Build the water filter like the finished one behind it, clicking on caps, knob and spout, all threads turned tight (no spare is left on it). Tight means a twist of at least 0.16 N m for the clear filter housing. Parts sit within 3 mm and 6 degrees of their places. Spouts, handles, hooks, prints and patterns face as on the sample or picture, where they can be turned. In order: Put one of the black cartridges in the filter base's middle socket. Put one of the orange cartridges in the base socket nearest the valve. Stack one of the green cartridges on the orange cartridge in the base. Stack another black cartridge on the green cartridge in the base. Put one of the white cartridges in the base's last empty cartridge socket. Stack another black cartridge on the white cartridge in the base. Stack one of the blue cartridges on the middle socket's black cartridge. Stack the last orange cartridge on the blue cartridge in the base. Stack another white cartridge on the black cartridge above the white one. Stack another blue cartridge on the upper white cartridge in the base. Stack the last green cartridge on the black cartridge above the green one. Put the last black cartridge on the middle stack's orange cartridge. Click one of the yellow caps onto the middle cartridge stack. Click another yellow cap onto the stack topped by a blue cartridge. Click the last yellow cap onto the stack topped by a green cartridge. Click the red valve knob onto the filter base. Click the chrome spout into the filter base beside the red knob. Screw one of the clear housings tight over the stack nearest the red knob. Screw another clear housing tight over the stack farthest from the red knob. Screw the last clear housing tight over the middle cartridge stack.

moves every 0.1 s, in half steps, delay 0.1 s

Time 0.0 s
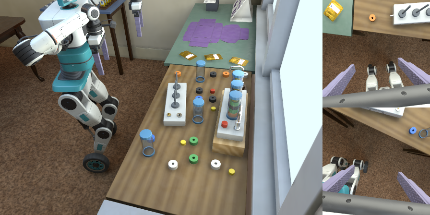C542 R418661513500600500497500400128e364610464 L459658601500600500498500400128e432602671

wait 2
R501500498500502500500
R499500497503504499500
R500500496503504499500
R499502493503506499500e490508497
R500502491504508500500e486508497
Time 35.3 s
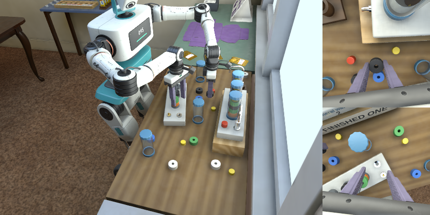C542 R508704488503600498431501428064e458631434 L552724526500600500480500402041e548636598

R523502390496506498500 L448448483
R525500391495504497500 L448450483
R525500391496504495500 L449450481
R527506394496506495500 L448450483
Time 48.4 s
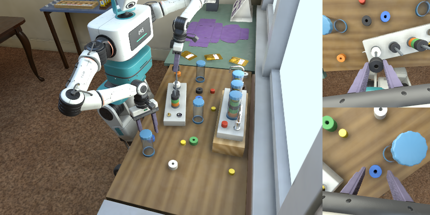C542 R470728458509598485412500452064e408641423 L507696552486599503480500402040e546619619

hold
R500502500 L501508498
R502506501 L501520498
R502514501 L501538498
R501518503 L500552500
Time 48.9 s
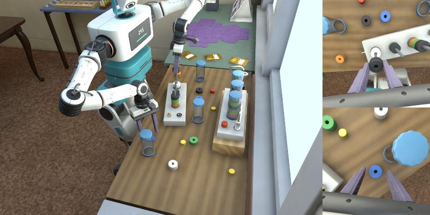C542 R470729458509598485412500452064e408641423 L507699552486599503480500402040e547620619

R499520502 L500564500
R500522500 L500570500e506532489
R500520500 L500560500e503524490
R500518500500500500460e511504501 L500544500500500500518
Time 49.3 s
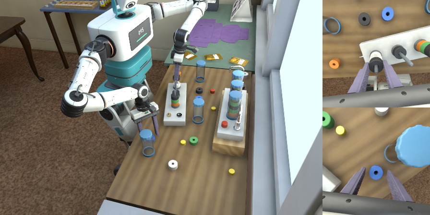C542 R470734458509598485412500452064e409642423 L507713552486599503480500402040e548627616

R500514500500500500460 L500524500
R502508501500500500460 L500510500
L500506500
R500500500500500500460
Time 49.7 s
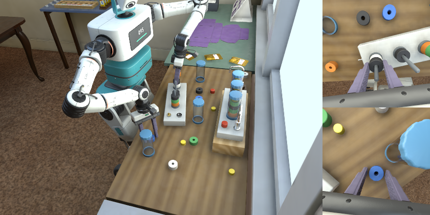C542 R470737459509598485412500452042e411643423 L507718552486599503480500402048e548630615

R501500498500500500490
R501500498500500500490
R500500500500500500490
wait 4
R500490500 L500490500
R501478503 L500476500
